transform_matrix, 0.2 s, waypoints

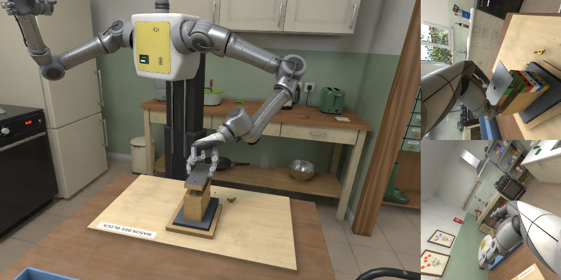R 555 -81 1475, 5 100 -3, 98 -6 -18, 104, tips 9 -10 133, 25 112 135, 7 113 135, -11 113 131. L 363 455 954, 59 22 -78, -36 93 -1, 34, tips 13 -15 134, 16 -83 135, 7 -48 68, -11 -46 60. Camera 1005 912 1370, -78 -51 -35, -56 83 4
right matrix: 0.184 0.982 0.051 0.555 0.021 -0.056 0.998 -0.081 0.983 -0.182 -0.031 1.475; gripper: 0.104; thumb: 0.009 -0.010 0.133; index: 0.025 0.112 0.135; middle: 0.007 0.113 0.135; ring: -0.011 0.113 0.131
left matrix: -0.726 -0.356 0.588 0.363 -0.281 0.934 0.219 0.455 -0.628 -0.006 -0.778 0.954; gripper: 0.034; thumb: 0.013 -0.015 0.134; index: 0.016 -0.083 0.135; middle: 0.007 -0.048 0.068; ring: -0.011 -0.046 0.060

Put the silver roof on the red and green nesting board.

right matrix: 0.183 0.982 0.051 0.556 0.020 -0.056 0.998 -0.080 0.983 -0.182 -0.030 1.474
left matrix: -0.727 -0.356 0.588 0.363 -0.280 0.935 0.219 0.455 -0.627 -0.006 -0.779 0.950; gripper: 0.020; thumb: 0.016 -0.041 0.129; index: 0.019 -0.059 0.130
